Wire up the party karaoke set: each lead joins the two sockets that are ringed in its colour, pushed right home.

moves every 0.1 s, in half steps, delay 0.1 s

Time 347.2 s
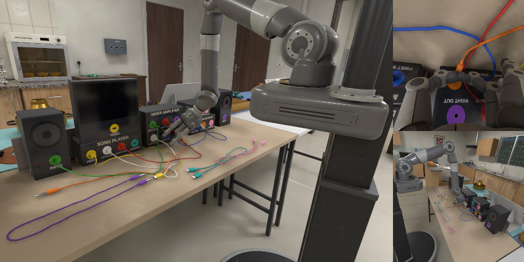C519 R482602524452581532441497419000t500489657i530601674m500505659r470597675e517451475

R502500498
hold
R502500498m500470476
Rt500513491i500506496m500479484r500508496
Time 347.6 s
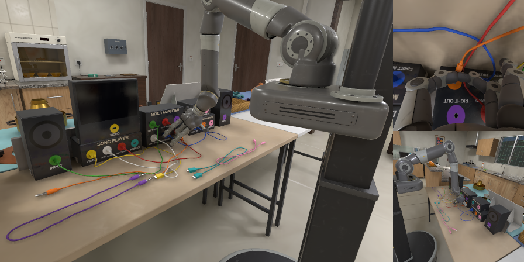C519 R482602523452581532441497420000t500489657i530599675m500505659r470595676e517451475

Rt500500497i500518488m500498495r500517491
Rt500491501i500518488m500512501r500521488
Rt500490502i500516489m500513502r500518488
Rt500492502i500511492r500512491
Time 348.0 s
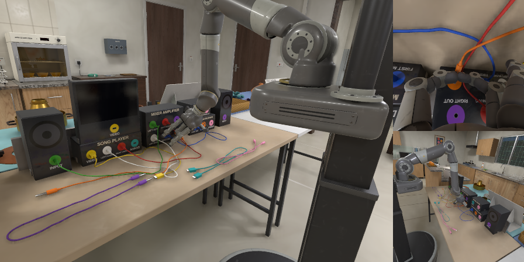C519 R482602523452582532441497420000t500487656i530613666m500508658r470610668e517451475

Ri500508494r500508493
Rr500506495
Rm500501500
hold
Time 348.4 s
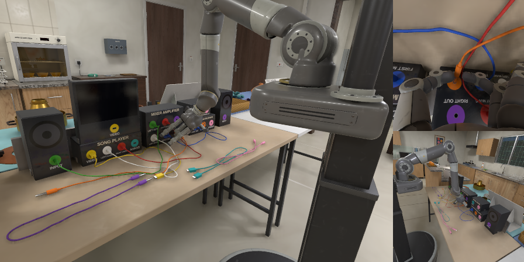C519 R482602523452582532441497420016t500479658i530624658m500518660r470622660e517451475

hold
R502498498
R504496496
R504496498
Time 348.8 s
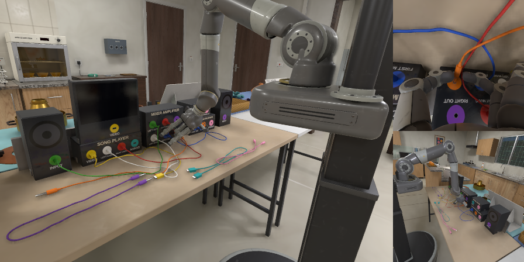C519 R483602523452582532441497420017t500479658i530624658m500519660r470625657e517450475

hold
hold
hold
Rt500506500m500495500
hold
